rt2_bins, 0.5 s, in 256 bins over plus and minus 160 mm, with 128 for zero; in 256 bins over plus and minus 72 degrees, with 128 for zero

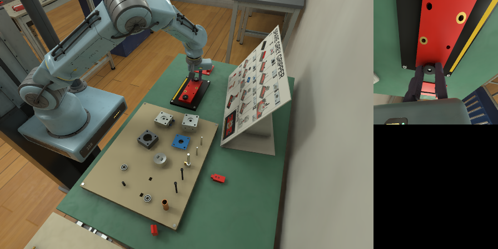R 440 410 15, 0 0 -100, -88 -47 0, 23. Base. Camera 712 -303 602, -26 58 -77, 92 38 -2

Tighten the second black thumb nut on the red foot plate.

0 129 137 128 128 128 28 255 128 128 128
